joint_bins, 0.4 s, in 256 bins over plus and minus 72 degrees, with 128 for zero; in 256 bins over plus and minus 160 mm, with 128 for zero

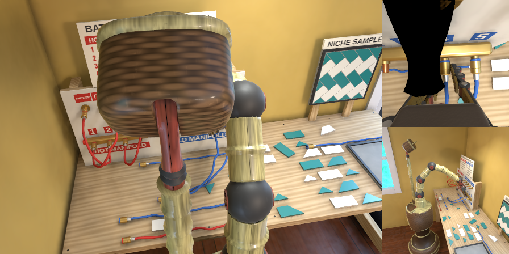R joints 19 9 22 93 4 33 -9, 661 -201 175, 37 -8 -93, -22 -97 0, 23. Torso joints 176. Base. Camera -319 268 1057, 73 -27 -62, -37 -93 -3

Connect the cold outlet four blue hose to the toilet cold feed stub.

128 128 128 128 128 128 128 73 128 128 128 128
